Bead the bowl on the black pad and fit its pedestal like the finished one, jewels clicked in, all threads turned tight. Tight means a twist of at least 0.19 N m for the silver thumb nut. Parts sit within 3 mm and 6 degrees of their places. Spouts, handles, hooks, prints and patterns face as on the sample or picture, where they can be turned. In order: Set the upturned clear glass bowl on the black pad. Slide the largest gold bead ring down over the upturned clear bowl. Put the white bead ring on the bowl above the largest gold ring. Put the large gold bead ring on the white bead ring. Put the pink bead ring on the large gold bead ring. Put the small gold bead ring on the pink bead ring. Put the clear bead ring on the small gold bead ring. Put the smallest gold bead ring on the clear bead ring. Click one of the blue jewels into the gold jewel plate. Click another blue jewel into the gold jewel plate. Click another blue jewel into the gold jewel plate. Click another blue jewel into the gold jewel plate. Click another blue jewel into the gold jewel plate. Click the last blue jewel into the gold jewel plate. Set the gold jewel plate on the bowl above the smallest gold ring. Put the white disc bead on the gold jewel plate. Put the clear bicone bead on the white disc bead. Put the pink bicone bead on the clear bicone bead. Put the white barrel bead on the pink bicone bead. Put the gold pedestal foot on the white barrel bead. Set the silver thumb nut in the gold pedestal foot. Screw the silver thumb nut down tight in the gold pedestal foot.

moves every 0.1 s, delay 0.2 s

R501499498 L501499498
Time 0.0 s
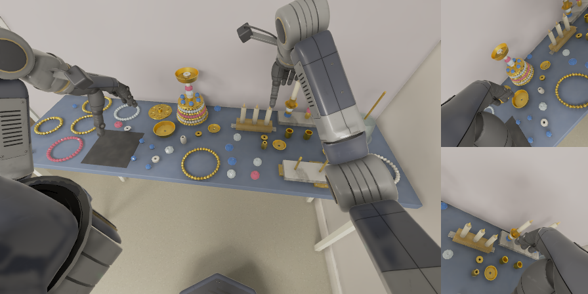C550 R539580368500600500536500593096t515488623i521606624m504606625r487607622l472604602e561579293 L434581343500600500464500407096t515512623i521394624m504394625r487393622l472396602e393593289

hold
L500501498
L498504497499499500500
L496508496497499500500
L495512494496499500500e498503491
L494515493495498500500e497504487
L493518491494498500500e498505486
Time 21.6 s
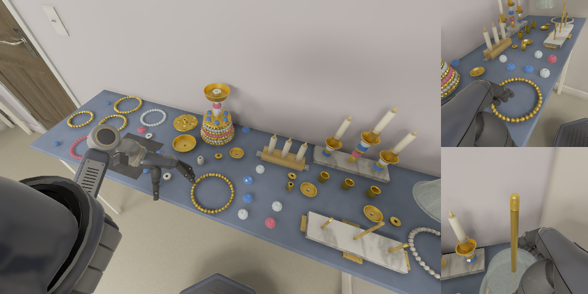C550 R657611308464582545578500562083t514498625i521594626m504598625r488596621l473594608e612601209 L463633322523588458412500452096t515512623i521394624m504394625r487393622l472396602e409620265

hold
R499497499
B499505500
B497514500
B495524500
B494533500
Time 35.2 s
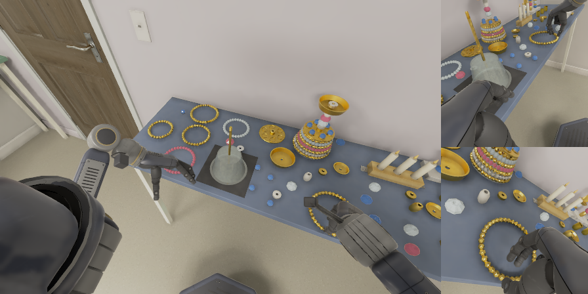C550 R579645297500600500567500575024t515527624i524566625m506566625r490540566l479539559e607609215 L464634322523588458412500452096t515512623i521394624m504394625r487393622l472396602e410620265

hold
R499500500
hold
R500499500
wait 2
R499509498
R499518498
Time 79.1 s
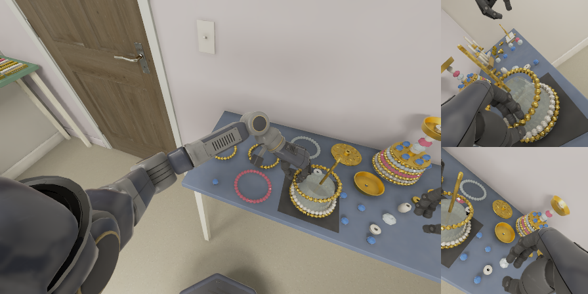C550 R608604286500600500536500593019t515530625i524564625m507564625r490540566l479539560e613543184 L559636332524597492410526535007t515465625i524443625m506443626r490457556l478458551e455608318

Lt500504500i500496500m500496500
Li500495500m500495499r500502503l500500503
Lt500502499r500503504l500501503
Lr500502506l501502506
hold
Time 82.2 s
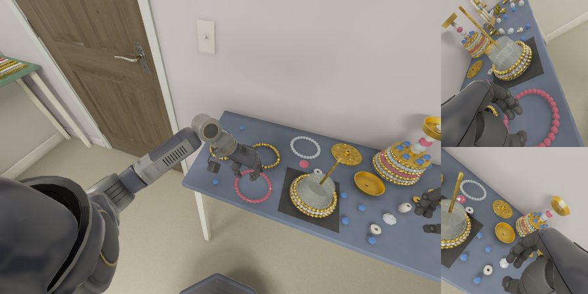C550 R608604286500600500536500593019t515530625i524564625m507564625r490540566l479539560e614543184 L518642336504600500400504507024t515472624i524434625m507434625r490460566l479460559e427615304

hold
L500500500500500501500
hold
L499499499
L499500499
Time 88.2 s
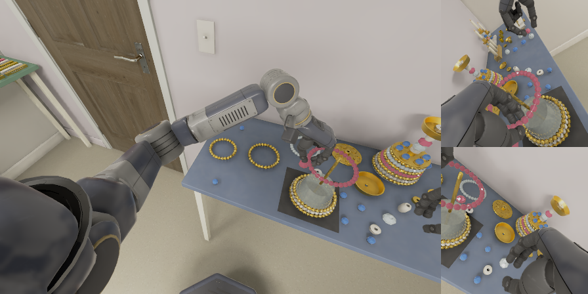C550 R608604286500600500536500593019t515530625i524564625m507564625r490540566l479539560e613543184 L559610328508600498402508520007t515465624i524443626m507442625r489458556l478458551e461590328

L499535499
L498526499
L498513500
hold
L499500499t501484494i498510496r500499499
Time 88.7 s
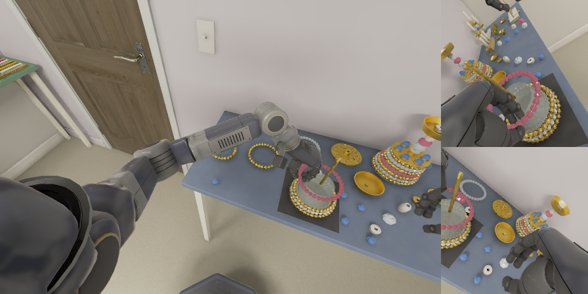C550 R608604286500600500536500593019t515530625i524564625m507564625r490540566l479539560e613543184 L559629328508600498402508520007t515465624i524443626m507442625r489458556l478458551e458600323

hold
hold
L499502499500500499500
L499505499
L499507499
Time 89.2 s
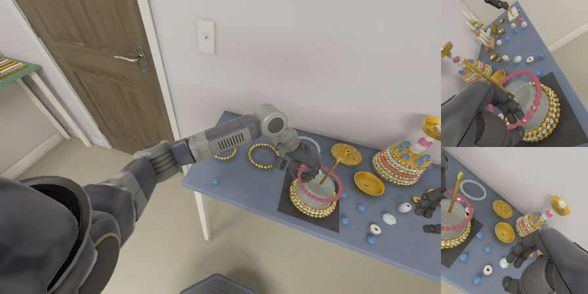C550 R608604286500600500536500593019t515530625i524564625m507564625r490540566l479539560e613543184 L559629328508600499402508520007t515465624i524443625m507442625r490457556l478458551e458601322

L499507500t502487496i498507498m499507497
L499504500t501496499i499502499m500503499
Lt500501500i500499500m500499500
L498499499t500502500i500498500m500498500
Lt500503500i500497500m500497500
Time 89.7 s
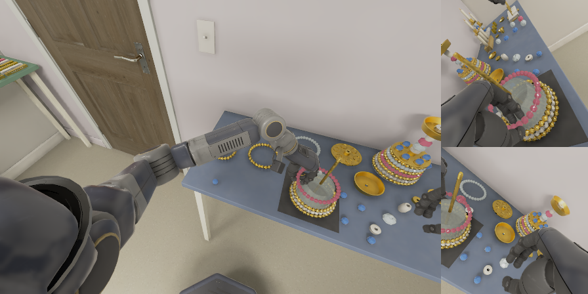C550 R608604286500600500536500593019t515530625i524564625m507564625r490540566l479539560e613543184 L560633328508600499402508520008t515466624i524442626m507442626r490457556l478458551e457603321

Lt500504500i500497500m500496500
Lt500503500i500496500m500496500r500501501l500500501
Lt500501500r500502504l500501504
Ll501503504
Lm499500499r500501507l500501504
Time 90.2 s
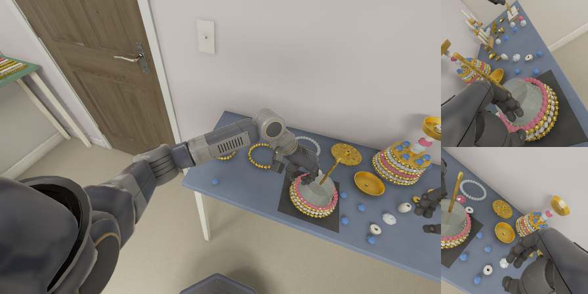C550 R608604286500600500536500593019t515530625i524564625m507564625r490540566l479539560e613543184 L559633328508600498402509520018t515470624i524438626m507437626r490458556l478458551e457603321

Ll500500502
Lr500500504l501500502
L499498499r500500502l501500502
Lr500500502
L498498499l500500502
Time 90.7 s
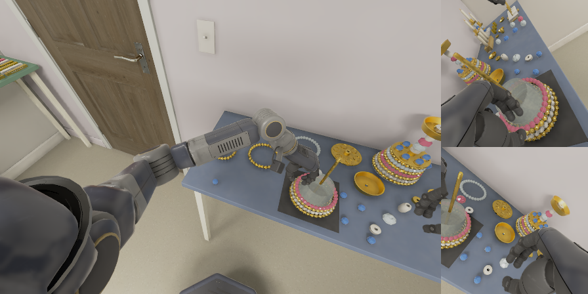C550 R608604286500600500536500593019t515530625i524564625m507564625r490540566l479539560e613543184 L559632328508600498402509520018t515470624i524436626m506436625r490459564l478460556e457603321

L498498500t500501500
L499498500
Ll501500501
hold
hold
L489491501
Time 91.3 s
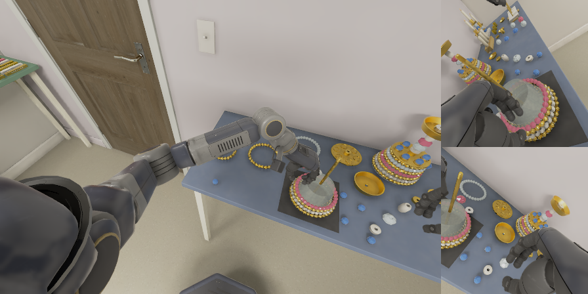C550 R608604286500600500536500593019t515530625i524564625m507564625r490540566l479539560e613543184 L559632328508600498402509520019t515471624i524436626m506436625r490459566l479461559e457603321

L480482503
L477474505
L477473508500498500500t500502500i499497499m500497500e485490507
L477489518499493501500e484494503
L478509528499488502500i500498500
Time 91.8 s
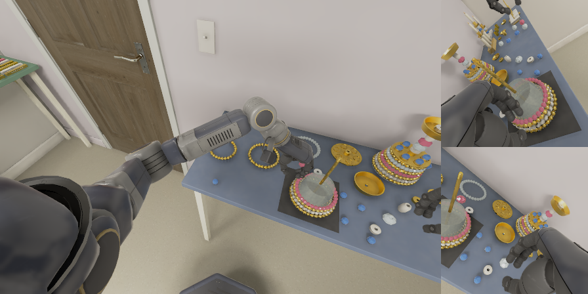C550 R608604286500600500536500593019t515530625i524564625m507564625r490540566l479539560e614543184 L552623330509600499402509519019t515471624i524436626m506436625r490459566l479461559e453602322

L478521533500485502500
L478526534500485503500
L478527534500485503500
L478527534500485503500
L479526534500485503500e492504495
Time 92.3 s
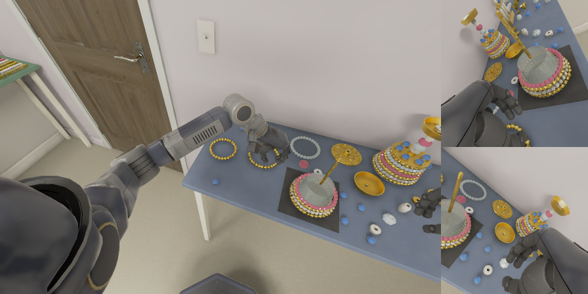C550 R608604286500600500536500593019t515530625i524564625m507564625r490540566l479539560e614543184 L540631347505600499400505495024t515473624i524434626m506433625r490459566l479461559e444603320

L480525532500486502500e494503497
L483520526501489502500
L488513518501492501500
L494506509
hold
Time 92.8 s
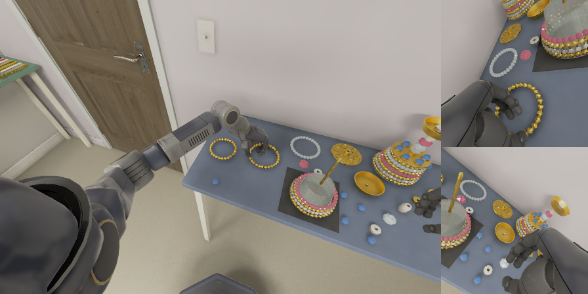C550 R608604286500600500536500593019t515530625i524564625m507564625r490540566l479539560e614543184 L530644364500600500405500470024t515473624i524434626m506433625r490459566l479461559e440606317

hold
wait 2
L499508498
L499517498
L499520498
L499516499
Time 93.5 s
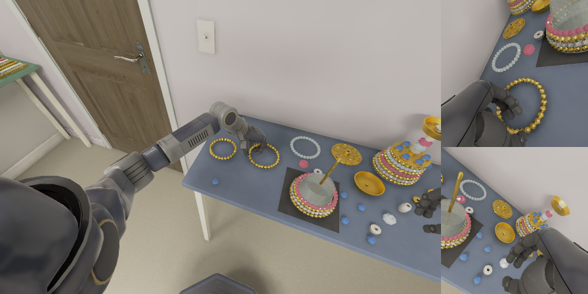C550 R608604286500600500536500593019t515530625i524564625m507564625r490540566l479539560e614543184 L529647365500600500405500468024t515473624i524434626m506433625r490459566l479461559e440607316

L499509499
hold
L499500499
Lt500495500i500505500m500504500
hold
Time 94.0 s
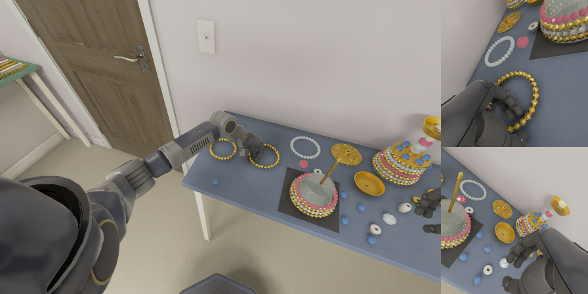C550 R608604286500600500536500593019t515530625i524564625m507564625r490540566l479539560e614543184 L529654365501600500405501468024t515473624i524434625m506433625r490459566l479461559e440610314

Li500506500m500504500
Lt500496500i500506500m500504500
Lt500496500i500506500m500504500
Lt500496500i500506499m500504500
Lt500501500i499502499m500504500
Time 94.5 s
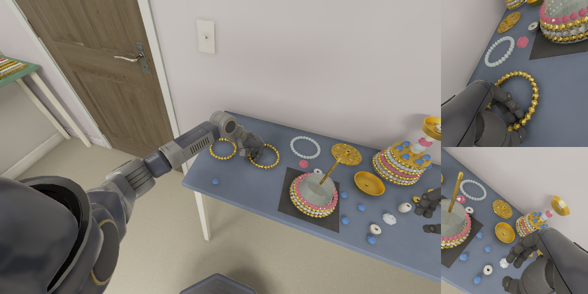C550 R608604286500600500536500593019t515530625i524564625m507564625r490540566l479539560e614543184 L529654365501600500405501468012t515467624i524441626m506439625r490459566l479461559e440610314

Lm500505500
Lt501494499i499504499m500501499
Lt502486496i499507498m500503498r500500498l500500498
Lt503479493i498510497m500505496r500500497
Lm500507496l500500497
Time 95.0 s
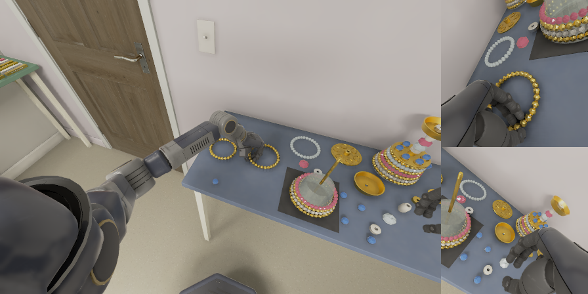C550 R608604286500600500536500593019t515530625i524564625m507564625r490540566l479539560e614543184 L529654365500600500405500468009t514467625i524443626m506442625r490459566l479461559e440610314

L499497500i498511496r500500497
L499492500r500500497l501499498
L499485500m499507497l501499498
L499480500r500500497l500499498
L499479499500499500500e498490508
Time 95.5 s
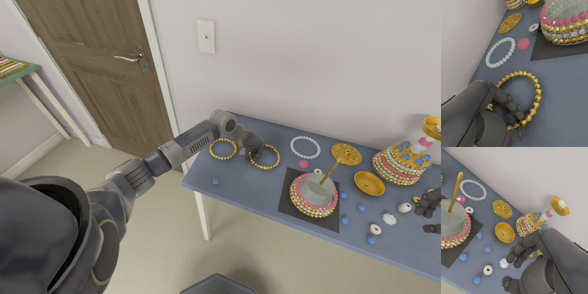C550 R608604286500600500536500593019t515530625i524564625m507564625r490540566l479539560e614543184 L529652365500600500405500468007t514465624i524444626m507442625r490459561l479460555e440609315

L499481499r500499497l500500498
L499487499
L499494499r500499498l500499498
hold
hold
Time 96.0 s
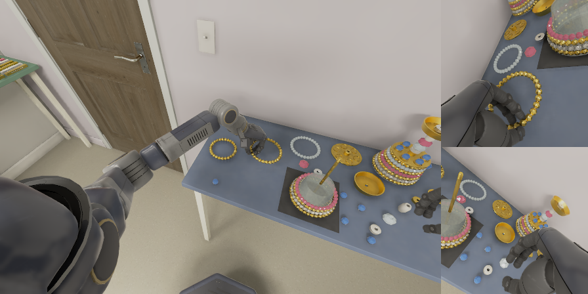C550 R608604286500600500536500593019t515530625i524564625m507564625r490540566l479539560e614543184 L529643365500600500405500468007t514465624i524444626m506442625r490459558l479459552e439606317

Lr500499499
L502493497500502500500
L507482492500506500500
L512470486500509499500
L517461481500512499500
L519457480499514499500
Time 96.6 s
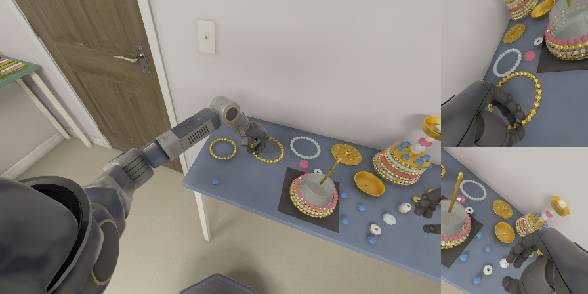C550 R608604286500600500536500593019t515530625i524564625m507564625r490540566l479539560e614543184 L530639364500600500404500472007t514465624i524444626m506442625r490458556l478458551e440604319

L519456479499514499500e515476517
L518455479499514499500e516474516
L518455480499514499500e520475514
L519456480499514499500e523475512
L519457478499514499500e525475510
